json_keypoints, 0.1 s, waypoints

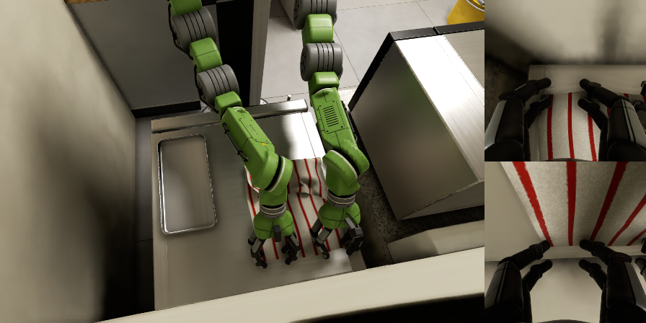R 795 -105 25, 57 -5 -82, 11 99 1, 44, tips 18 -30 147, 18 30 147, -18 30 147, -18 -30 147. L 812 54 25, 58 -6 -82, -10 -99 0, 44, tips 18 30 147, 18 -30 147, -18 -30 147, -18 30 147. Base. Camera 857 -208 743, -43 11 -90, 25 97 0
{"right": {"points": [727.0, -98.4, 123.6, 792.0, -136.7, 24.9, 798.7, -73.1, 25.4], "thumb": [18.0, -30.1, 146.8], "index": [18.4, 29.9, 146.5], "middle": [-18.4, 30.2, 146.6], "ring": [-18.4, -30.0, 146.7]}, "left": {"points": [743.4, 61.3, 123.3, 809.3, 22.7, 25.5, 815.7, 85.9, 25.4], "thumb": [18.4, 29.5, 147.0], "index": [18.4, -30.0, 146.7], "middle": [-18.4, -29.6, 146.5], "ring": [-18.4, 29.7, 146.6]}, "base": [0.0, 0.0, 0.000]}

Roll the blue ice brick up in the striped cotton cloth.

{"right": {"points": [728.2, -94.6, 119.8, 793.4, -127.8, 21.0, 799.0, -74.6, 21.3], "thumb": [18.1, -24.1, 146.8], "index": [18.4, 24.9, 146.5], "middle": [-18.4, 25.2, 146.6], "ring": [-18.4, -24.8, 146.7]}, "left": {"points": [743.6, 57.7, 119.6, 809.6, 24.4, 21.5, 815.0, 76.9, 21.4], "thumb": [18.4, 23.2, 147.0], "index": [18.4, -24.8, 146.7], "middle": [-18.4, -24.6, 146.5], "ring": [-18.4, 24.7, 146.6]}, "base": [0.4, 0.4, 0.000]}
